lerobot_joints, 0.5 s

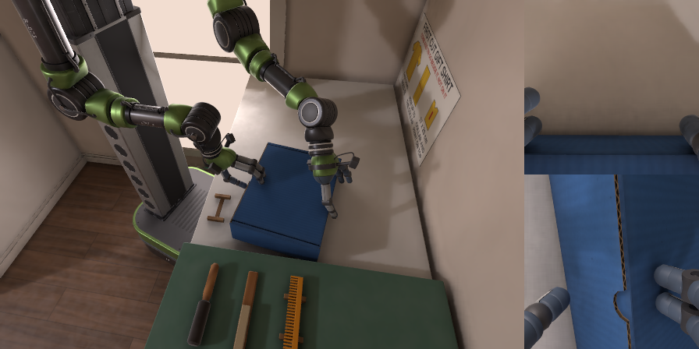R joints -12 -13 107 5 -90 -3, 472 -114 66, 66 24 -71, 70 13 70, 63, tips 0 -40 146, 12 39 146, -12 40 147. L joints -23 32 51 31 -45 93, 711 -49 76, 46 8 -88, 10 -99 -4, 103, tips 0 60 146, 12 -60 147, -12 -60 147. Torso joints 719. Base. Camera 773 -562 730, -33 56 -76, 87 49 -2
{"right_j1.pos": -12.0, "right_j2.pos": -12.7, "right_j3.pos": 107.0, "right_j4.pos": 5.2, "right_j5.pos": -89.9, "right_j6.pos": -2.7, "right_grip.pos": 50, "right_thumb_x.pos": 0.0, "right_thumb_y.pos": -39.9, "right_thumb_z.pos": 145.6, "right_index_x.pos": 11.5, "right_index_y.pos": 39.3, "right_index_z.pos": 146.4, "right_middle_x.pos": -11.5, "right_middle_y.pos": 40.2, "right_middle_z.pos": 146.7, "left_j1.pos": -22.8, "left_j2.pos": 31.6, "left_j3.pos": 50.6, "left_j4.pos": 30.9, "left_j5.pos": -45.4, "left_j6.pos": 93.2, "left_grip.pos": 82, "left_thumb_x.pos": 0.0, "left_thumb_y.pos": 60.3, "left_thumb_z.pos": 146.0, "left_index_x.pos": 11.5, "left_index_y.pos": -60.3, "left_index_z.pos": 147.0, "left_middle_x.pos": -11.5, "left_middle_y.pos": -59.8, "left_middle_z.pos": 146.9, "t1.pos": 718.9, "forward.pos": 0.0, "left.pos": 0.0, "turn_left.pos": 0.0}

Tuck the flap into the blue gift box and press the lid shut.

{"right_j1.pos": -11.9, "right_j2.pos": -13.4, "right_j3.pos": 112.0, "right_j4.pos": 5.3, "right_j5.pos": -94.5, "right_j6.pos": -2.4, "right_grip.pos": 54, "right_thumb_x.pos": 0.0, "right_thumb_y.pos": -44.0, "right_thumb_z.pos": 145.6, "right_index_x.pos": 11.5, "right_index_y.pos": 43.5, "right_index_z.pos": 147.1, "right_middle_x.pos": -11.5, "right_middle_y.pos": 42.2, "right_middle_z.pos": 147.0, "left_j1.pos": -22.3, "left_j2.pos": 31.0, "left_j3.pos": 56.1, "left_j4.pos": 29.0, "left_j5.pos": -49.9, "left_j6.pos": 95.9, "left_grip.pos": 90, "left_thumb_x.pos": 0.0, "left_thumb_y.pos": 66.1, "left_thumb_z.pos": 145.7, "left_index_x.pos": 11.5, "left_index_y.pos": -64.1, "left_index_z.pos": 146.8, "left_middle_x.pos": -11.5, "left_middle_y.pos": -64.8, "left_middle_z.pos": 147.0, "t1.pos": 718.8, "forward.pos": 0.0, "left.pos": -0.1, "turn_left.pos": 0.0}
